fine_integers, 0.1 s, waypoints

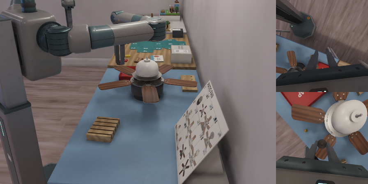R 518 -58 227, 0 0 -100, -2 -100 0, 38. L 405 301 398, 0 0 -100, 26 96 0, 34. Base. Camera -436 -1312 771, 59 68 -43, 75 -66 -1
51824,-5846,22658,-31365,294,2,3780,40482,30064,39779,-4155,-31112,2,3358,0,0,0

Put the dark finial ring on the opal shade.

60822,-13786,29658,-30624,7038,33,0,40461,30058,39801,-4342,-31113,-4,3358,-14,-34,7
